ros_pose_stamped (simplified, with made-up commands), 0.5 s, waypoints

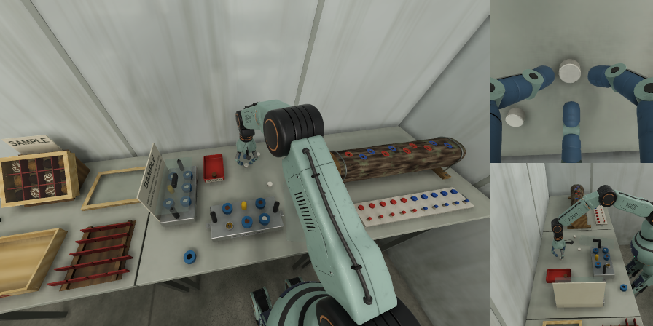R 613 37 864, -1 1 -100, 63 78 0, 36, tips 0 -26 147, 22 13 147, -22 13 147. Base. Camera 48 190 1519, 63 -17 -75, -25 -97 0
pose: {position: {x: 0.6128, y: 0.0365, z: 0.8642}, orientation: {x: -0.332, y: -0.943, z: -0.002, w: 0.004}}
gripper: {position: 0.0358}
thumb: {thumb_x: 0.0000, thumb_y: -0.0261, thumb_z: 0.1466}
index: {index_x: 0.0223, index_y: 0.0129, index_z: 0.1467}
middle: {middle_x: -0.0223, middle_y: 0.0129, middle_z: 0.1468}
base: {forward: 0.0000, left: 0.0000, turn_left: 0.000}

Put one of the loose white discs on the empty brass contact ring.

pose: {position: {x: 0.6108, y: 0.0360, z: 0.8369}, orientation: {x: -0.332, y: -0.943, z: -0.003, w: 0.005}}
gripper: {position: 0.0333}
thumb: {thumb_x: 0.0000, thumb_y: -0.0242, thumb_z: 0.1471}
index: {index_x: 0.0210, index_y: 0.0126, index_z: 0.1468}
middle: {middle_x: -0.0215, middle_y: 0.0124, middle_z: 0.1469}
base: {forward: 0.0002, left: 0.0000, turn_left: 0.000}
